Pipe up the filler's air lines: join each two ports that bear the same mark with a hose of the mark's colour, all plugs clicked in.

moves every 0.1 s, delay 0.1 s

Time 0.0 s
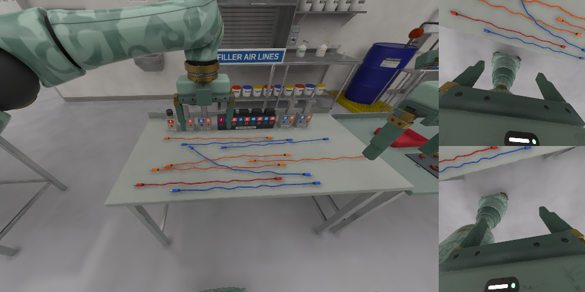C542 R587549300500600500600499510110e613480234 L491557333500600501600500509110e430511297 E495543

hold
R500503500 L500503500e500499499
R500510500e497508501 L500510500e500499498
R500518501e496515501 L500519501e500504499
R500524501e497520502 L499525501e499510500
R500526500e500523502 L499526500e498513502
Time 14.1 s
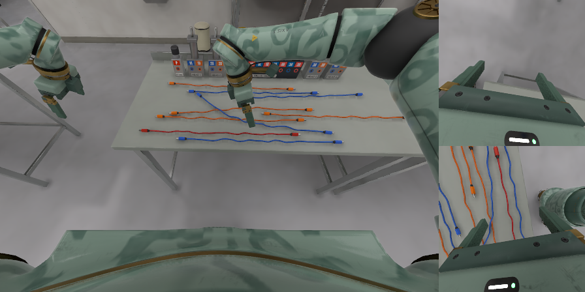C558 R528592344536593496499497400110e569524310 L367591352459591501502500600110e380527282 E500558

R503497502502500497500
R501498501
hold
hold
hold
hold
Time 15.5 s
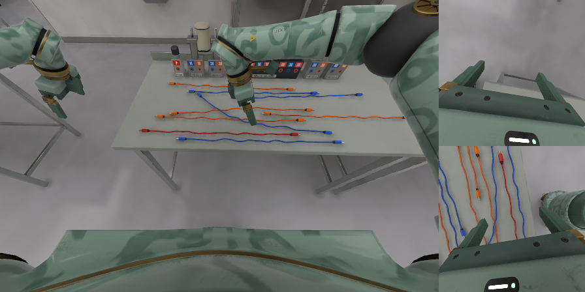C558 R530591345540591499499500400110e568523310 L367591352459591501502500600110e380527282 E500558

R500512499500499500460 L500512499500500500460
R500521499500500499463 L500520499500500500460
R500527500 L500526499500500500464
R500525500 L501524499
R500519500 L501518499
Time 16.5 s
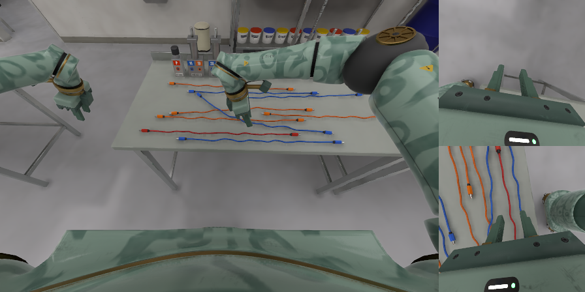C558 R529604345541591499499500400034e566531311 L367604352459591500501500600034e381533284 E500558

hold
B502499500
B504497500
B506495500
B507494499
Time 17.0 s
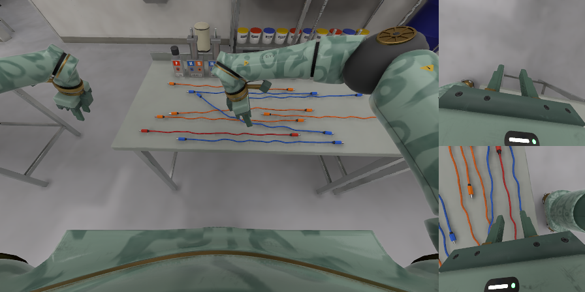C558 R530604346541591500499500400034e566531311 L367604352459591501501500600034e381533284 E500558

B509493499
B510493499
B512491499
B513490499
B515489499
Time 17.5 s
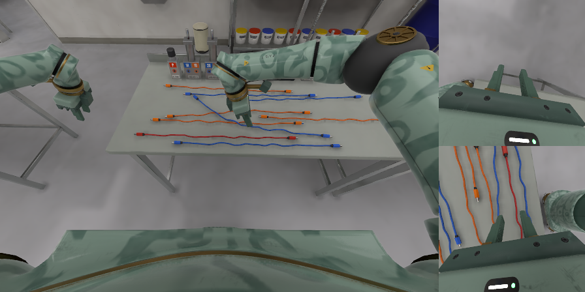C558 R529604345541591499499500400034e567531311 L367604352459591501501500600034e382533284 E500558

B516488499
B518486499
B518485499
B520485499
B521484499
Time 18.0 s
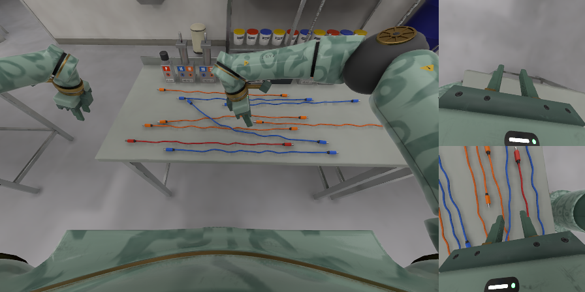C558 R530604345541591499499500400034e566531311 L367604352459591501501500600034e381533284 E500558

B522483498
B522483498
B523482498
B525481499
B525481499
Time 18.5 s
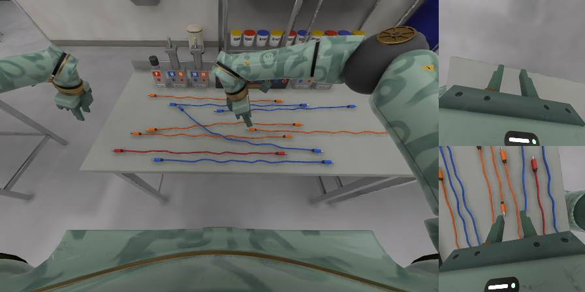C558 R529604345541591499499500400034e567531312 L367604352459591501501500600034e382533285 E500558

B525481498
B525480498
B526480498
B526480498
B526480498
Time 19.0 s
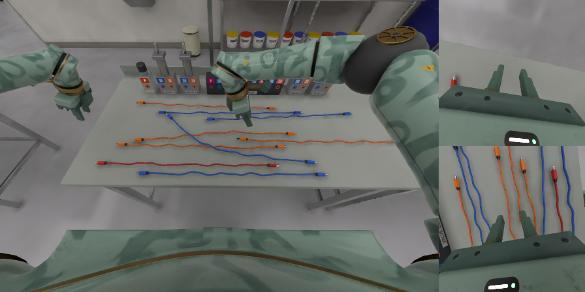C558 R530604346541591499499500400034e567531312 L367604352459591501501500600034e382533285 E500558

B526481499
B526481499
B525481498
B525481498
B524481498
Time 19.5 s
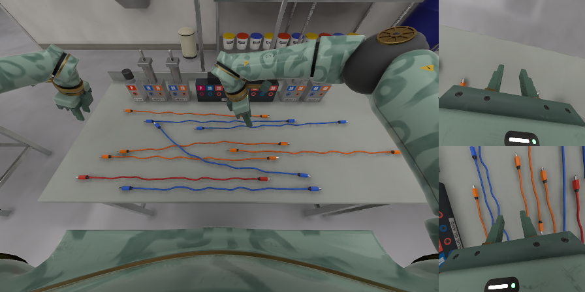C558 R530604345541591499499500400034e566531310 L367604352459591501501500600034e381533283 E500558

B523482498
B523482498
B522483499
B521484499
B520485499
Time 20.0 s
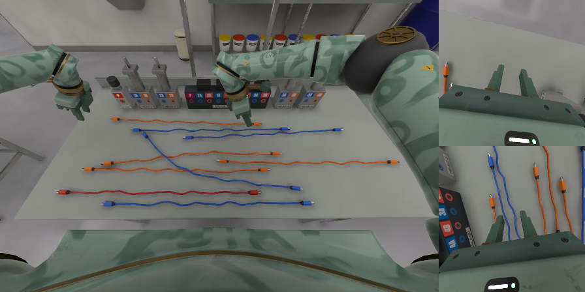C558 R529604345541591499499500400034e566531311 L367604352459591501501500600034e381533284 E500558

B519485499
B518486499
B516488498
B515489498
B514489499
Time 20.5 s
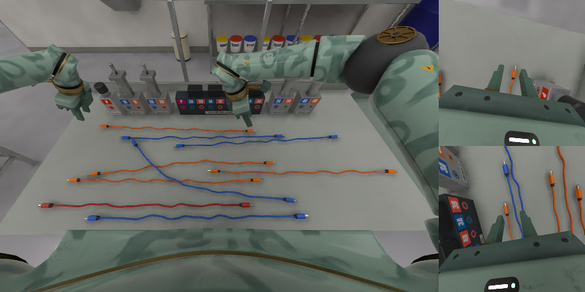C558 R529604345541591499499500400034e566531310 L367604352459591500501500600034e381533283 E500558

B512490500
B510492500
B509494499
B508495499
B506495500
